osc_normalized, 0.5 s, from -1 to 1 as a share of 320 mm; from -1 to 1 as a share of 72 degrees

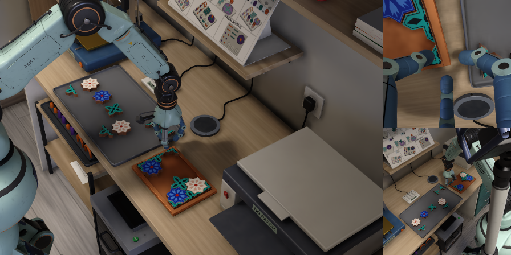R 491 -132 56, 1 -1 -100, 67 74 0, 35, tips 0 -27 147, 22 12 147, -22 12 147. Base. Camera -240 -1265 1372, 43 59 -68, 82 -57 3

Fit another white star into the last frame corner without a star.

[-0.174, 0.400, 0.010, 0.004, 0.003, 0.259, 0.27, 0.000, 0.000, 0.000, 0.000, 0.000, 0.000, 0.000, 0.000, 0.000, 0.000, 0.000, 0.000]
